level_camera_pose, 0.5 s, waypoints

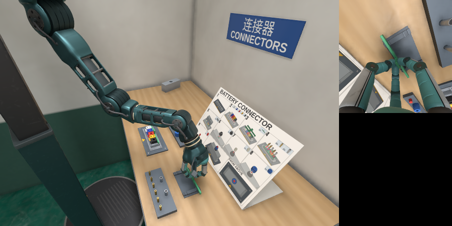R 84 589 430, 0 100 0, -77 0 64, 4, tips 0 -8 152, 12 7 154, -7 4 152. Base. Camera 1432, -1 56 83, 100 2 0
R521647358500600500423500564004t500500500i500500500m500500500 B500500500

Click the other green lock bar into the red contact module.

R519635360500600500423500564000t500501499i492496493m502498500
